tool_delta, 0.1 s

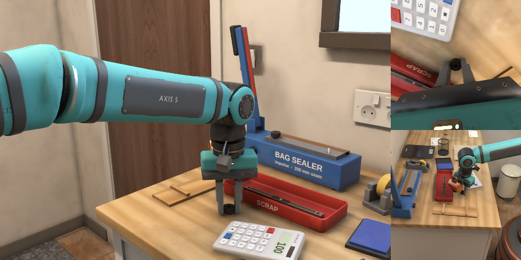R 57 401 750, 0 100 0, -100 0 -5, 24. Base. Camera 417, -1 29 96, 100 4 0

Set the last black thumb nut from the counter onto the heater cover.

R500500495500500500476 B500500500
